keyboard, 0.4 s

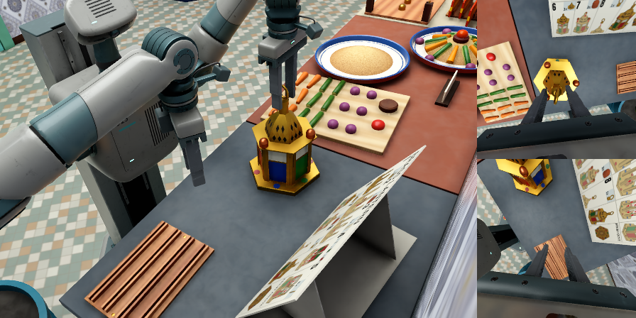R -132 554 584, 0 100 0, 35 0 -94, 42. L 66 555 824, 0 100 0, -61 0 -79, 47. Base. Camera 794, -5 67 74, 100 8 0

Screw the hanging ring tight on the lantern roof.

L> e33 x26
